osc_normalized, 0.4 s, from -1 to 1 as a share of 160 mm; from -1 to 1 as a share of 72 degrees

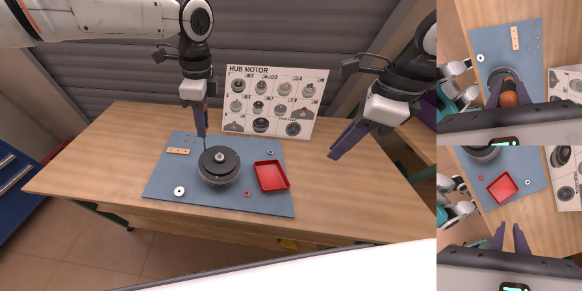R 342 -353 209, 0 0 -100, 69 -72 -1, 22. L 482 -12 206, 1 0 -100, 96 -28 1, 29. Base. Head -8 49. Camera 147 -11 510, 65 -9 -75, -14 -99 0

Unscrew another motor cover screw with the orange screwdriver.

[0.000, 0.000, 0.000, 0.000, 0.000, 0.000, 0.66, 0.000, 0.000, 0.022, 0.000, 0.000, -0.258, 1.00, 0.000, 0.000, 0.000, 0.000, 0.000]
